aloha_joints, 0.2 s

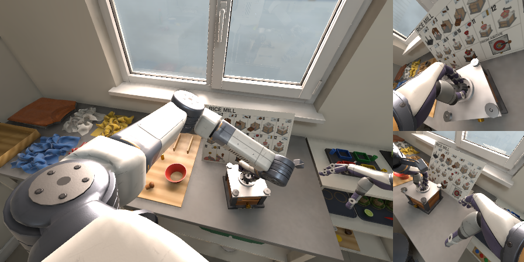R joints 54 21 -39 59 82 -78 -26, 632 -102 223, -34 26 -90, 61 79 0, 96, tips 15 -12 123, 21 106 124, 4 106 125, -13 107 122, -28 104 102. L joints 76 25 -107 95 49 -96 135, 533 150 139, -4 2 -100, -54 -84 1, 20, tips 15 -29 124, 23 -63 126, 6 -65 125, -10 -43 56, -22 -42 51. Torso joints 888. Base. Camera 110 56 753, 53 49 -69, 68 -74 0
[1.321, 0.430, -1.859, 1.654, 0.856, -1.683, 2.352, 0.21, 0.015, -0.029, 0.124, 0.023, -0.063, 0.126, 0.006, -0.065, 0.125, -0.010, -0.043, 0.056, -0.022, -0.042, 0.051, 0.944, 0.363, -0.680, 1.027, 1.432, -1.366, -0.454, 1.00, 0.015, -0.012, 0.123, 0.021, 0.106, 0.124, 0.004, 0.106, 0.125, -0.013, 0.107, 0.122, -0.028, 0.104, 0.102, 0.888, 0.000, 0.000, 0.000]

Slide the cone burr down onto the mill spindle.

[1.332, 0.436, -1.851, 1.668, 0.866, -1.696, 2.349, 0.32, 0.015, -0.022, 0.124, 0.023, -0.071, 0.125, 0.006, -0.073, 0.125, -0.010, -0.042, 0.056, -0.021, -0.041, 0.051, 0.943, 0.363, -0.680, 1.028, 1.432, -1.366, -0.454, 1.00, 0.015, -0.012, 0.123, 0.021, 0.106, 0.124, 0.004, 0.106, 0.125, -0.013, 0.107, 0.122, -0.028, 0.104, 0.102, 0.888, 0.000, 0.000, 0.000]
